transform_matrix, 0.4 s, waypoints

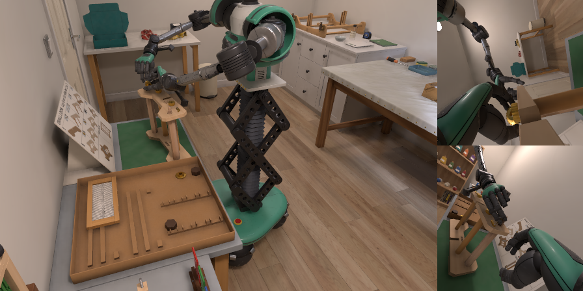R 447 -166 229, 19 40 -90, 43 79 45, 34, tips 15 22 124, 24 71 125, 7 71 126, -10 41 66, -22 39 60. L 453 -34 258, 73 -56 -38, 53 83 -21, 35, tips 14 -20 124, 24 -71 126, 6 -69 125, -10 -40 59, -21 -40 54. Base. Camera 565 1252 750, -27 -80 -54, -95 32 0
right matrix: -0.884 0.429 0.188 0.447 0.467 0.786 0.404 -0.166 0.026 0.445 -0.895 0.229; gripper: 0.034; thumb: 0.015 0.022 0.124; index: 0.024 0.071 0.125; middle: 0.007 0.071 0.126; ring: -0.010 0.041 0.066; little: -0.022 0.039 0.060
left matrix: -0.429 0.525 0.735 0.453 0.046 0.825 -0.563 -0.034 -0.902 -0.208 -0.379 0.258; gripper: 0.035; thumb: 0.014 -0.020 0.124; index: 0.024 -0.071 0.126; middle: 0.006 -0.069 0.125; ring: -0.010 -0.040 0.059; little: -0.021 -0.040 0.054
base: 0.000 0.000 0.000

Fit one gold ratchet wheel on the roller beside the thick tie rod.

right matrix: -0.882 0.431 0.189 0.448 0.470 0.784 0.406 -0.166 0.027 0.447 -0.894 0.229; index: 0.023 0.072 0.125; middle: 0.006 0.071 0.125; little: -0.021 0.040 0.059
left matrix: -0.423 0.531 0.735 0.450 0.058 0.825 -0.562 -0.032 -0.904 -0.195 -0.380 0.264; gripper: 0.020; thumb: 0.016 -0.035 0.121; index: 0.023 -0.062 0.124; middle: 0.006 -0.063 0.123; ring: -0.010 -0.041 0.057; little: -0.021 -0.041 0.052
base: 0.000 0.001 0.000
